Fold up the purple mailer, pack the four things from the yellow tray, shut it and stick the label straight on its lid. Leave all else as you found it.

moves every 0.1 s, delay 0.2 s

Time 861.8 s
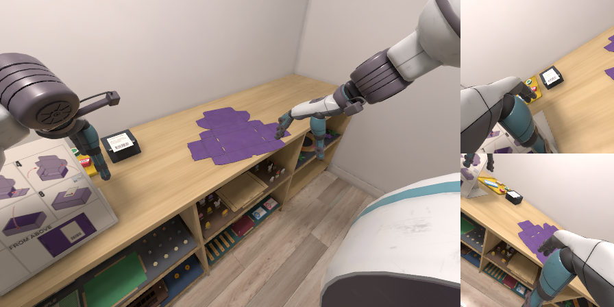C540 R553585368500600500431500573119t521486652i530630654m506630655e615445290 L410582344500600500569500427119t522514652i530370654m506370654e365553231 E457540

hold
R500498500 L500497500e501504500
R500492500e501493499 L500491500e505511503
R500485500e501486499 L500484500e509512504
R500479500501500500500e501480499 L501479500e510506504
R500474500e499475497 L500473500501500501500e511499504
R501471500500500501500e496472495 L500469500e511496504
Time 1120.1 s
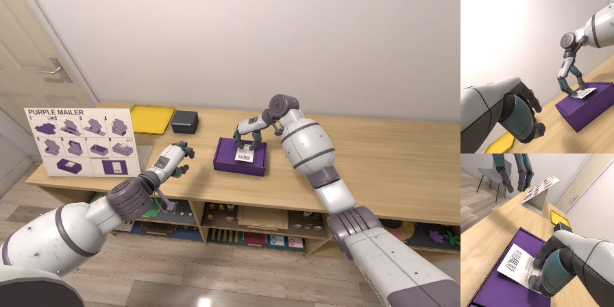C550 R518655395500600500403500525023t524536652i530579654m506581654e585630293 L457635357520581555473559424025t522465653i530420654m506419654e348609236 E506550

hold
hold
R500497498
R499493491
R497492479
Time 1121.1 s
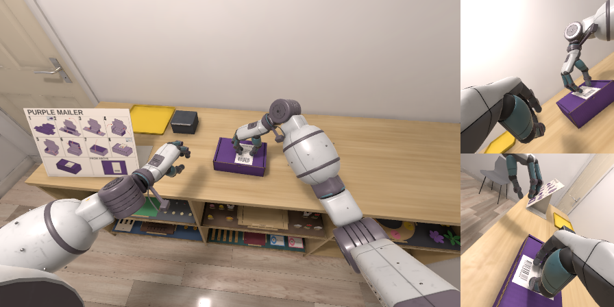C550 R516653383500600500403500525029t522533653i530583655m506583654e588633286 L456634356519582554472558423025t522465653i530420654m506419654e346606236 E506550

hold
hold
R499505496 L500499499
R498509494501500500500
R498509495
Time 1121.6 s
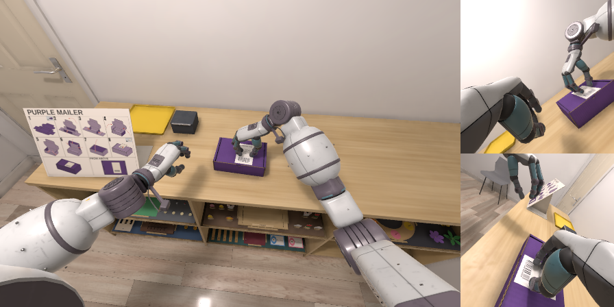C550 R516654382500600500403500525029t522533653i530583655m506583654e588634284 L456634356519582554472557423025t522465653i530420654m506419654e346606236 E506550

L500502500
Ri500501500
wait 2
R500504499t500499501
R500506499
R500508500
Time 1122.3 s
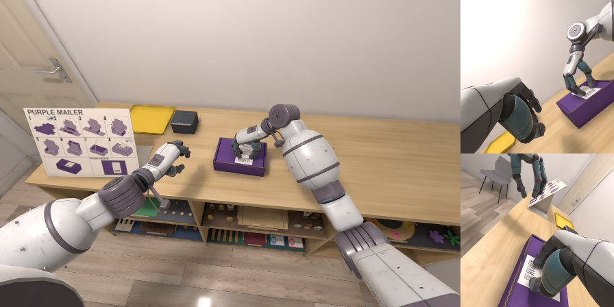C550 R516655381500600501403500525029t522533653i530583655m506583654e588635283 L456634356519582554472557423025t522465653i530420654m506419654e346606236 E506550

R501509500i501501500
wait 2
R500509500t500498501i500501500
hold
Rt500497500
hold
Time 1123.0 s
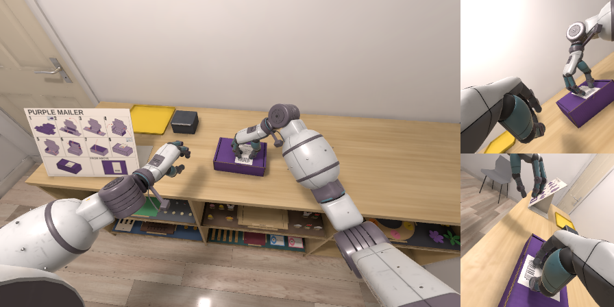C550 R516655381501600500403501525029t521534653i530583654m506583654e588635284 L456635356519582554472557423025t522465653i530420654m506419654e346606237 E506550

hold
Rt500497501
hold
R501497501m500501501
R501489500i499502501
R506479495501503502500t500499500i499500500
R514473486502509503500t500501500i500499500
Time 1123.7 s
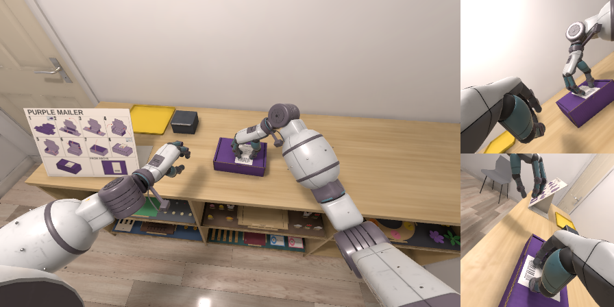C550 R516653380501600500403501525032t521531654i530584655m506584655e589634283 L456634356519582554472557423025t522465653i530420654m506419654e346606236 E506550

R526472474503516505500t500502500
R536474465505523507500
R542478459505527508500e524522432
R544480457505528508500e518521427
R542480458505528508500e513517429
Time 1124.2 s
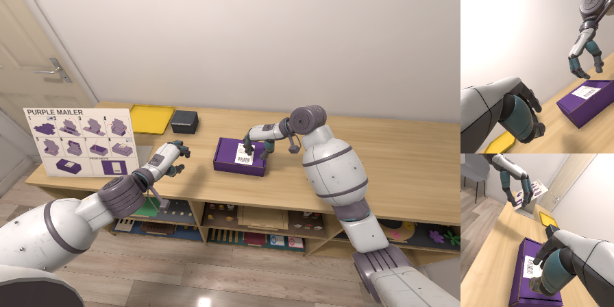C550 R530640367492599508417489554030t521533654i530583655m506584655e600641263 L456634356520582554472557423025t522465653i530420654m506419654e346606236 E506550

R539481461505526507500e507513433
R532485468504521506500
R523489477503516504500
R514495487501510502500
R505499495
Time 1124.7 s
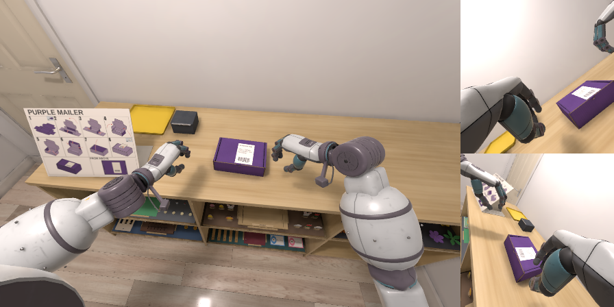C550 R548630350486597521448474581030t521533654i530583655m506584655e603648232 L456634356520582554472558423025t522465653i530420654m506419654e346606236 E506550

R501501500
hold
hold
hold
hold
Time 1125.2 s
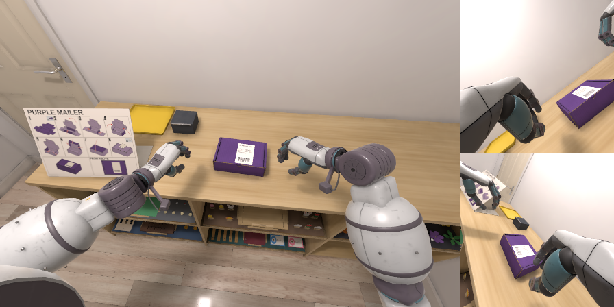C550 R550630349486597522451474583030t521533654i530583655m506584655e603648229 L456635356519582554472557423025t522465653i530420654m506419654e346606236 E506550

hold
hold
hold
hold
hold
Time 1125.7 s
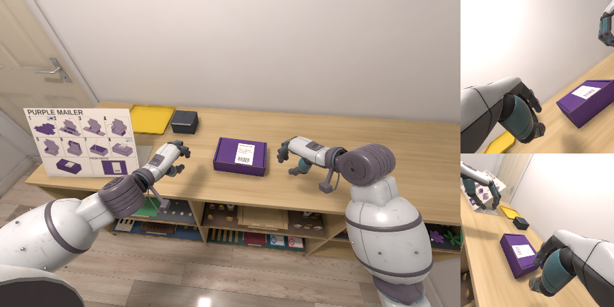C550 R549630349487597522451474583030t521533654i530583655m506584655e603648229 L456635356519582554472557423025t522465653i530420654m506419654e346606236 E506550

hold
hold
hold
hold
hold
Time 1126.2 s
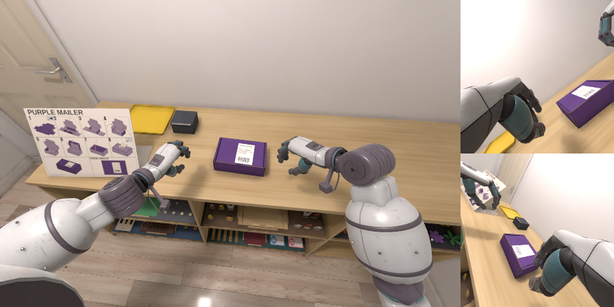C550 R549630349487597522451474583030t521533654i530583655m506584655e603648229 L456635356519582554472557423025t522465653i530420654m506419654e346606236 E506550

done
